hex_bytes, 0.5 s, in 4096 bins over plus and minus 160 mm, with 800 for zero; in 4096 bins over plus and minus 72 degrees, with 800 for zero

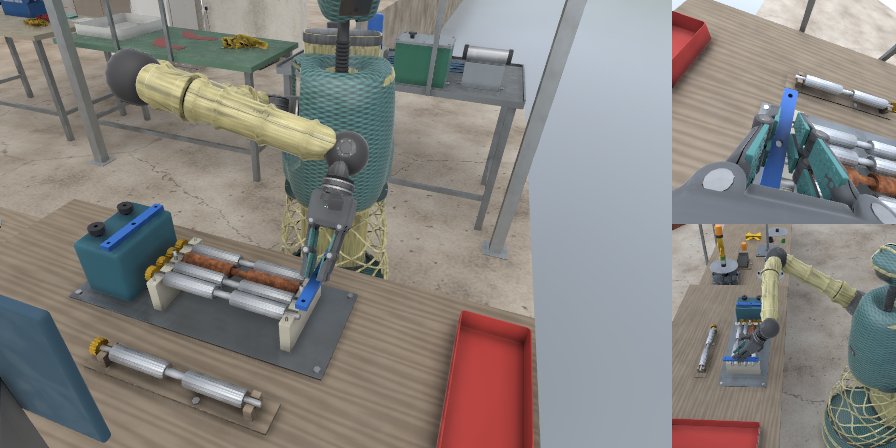R -16 540 606, -22 75 -63, -94 0 33, 21. Base. Camera 703, 2 58 81, 100 -4 0

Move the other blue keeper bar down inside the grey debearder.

494647BD1800800800FFE800800800
